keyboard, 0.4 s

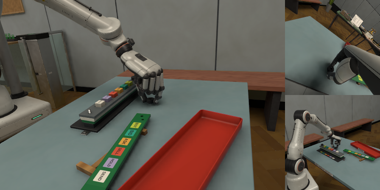R 1 311 734, -1 100 0, 87 1 -49, 13, tips 22 43 177, 21 91 178, 9 64 89, -14 61 80, -31 59 72. Base. Camera 1182, -3 37 93, 100 9 0

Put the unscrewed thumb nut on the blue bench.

> f2 z4 thumb -1 -10 2 index -1 10 2
